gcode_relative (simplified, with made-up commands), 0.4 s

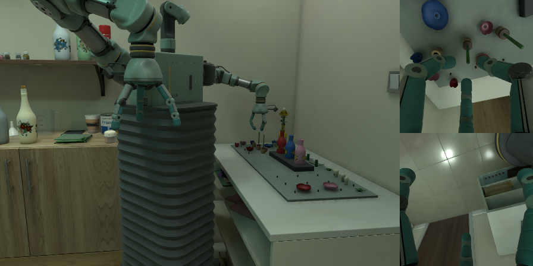R 388 -427 342, 0 0 -100, 0 100 0, 142, tips 0 -82 147, 71 41 147, -71 41 147. L 70 699 145, 0 0 -100, 87 -50 0, 36, tips 0 26 147, 22 -13 147, -23 -13 147. Base. Camera 973 -897 451, -64 74 -19, 76 65 1

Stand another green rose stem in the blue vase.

T2 G91 G1 X1.0 Y-1.8 Z-47.9 A0.0 B0.0 C0.0 S35.2
